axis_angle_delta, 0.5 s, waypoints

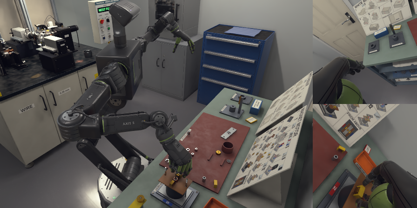R 366 -507 108, -7 -16 -98, 92 -40 0, 18, tips 15 24 124, 15 70 125, 7 43 71, -10 40 61, -22 40 55. L 333 302 306, 0 0 -100, -100 0 0, 96, tips 15 12 123, 21 -106 124, 4 -106 125, -13 -107 122, -28 -104 102. Base. Camera 376 -1083 775, -13 84 -53, 99 15 -1

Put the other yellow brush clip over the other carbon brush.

right position: 0.0 0.0 2.6; gripper: 1.9; thumb: 0.0 -0.1 0.1; index: 0.0 0.0 0.0; middle: -0.1 0.0 0.2; ring: 0.0 0.0 0.4; little: 0.1 -0.2 0.4
left position: 0.0 0.0 0.0; thumb: 0.0 0.0 0.0
base: 0.0 0.0 0.0
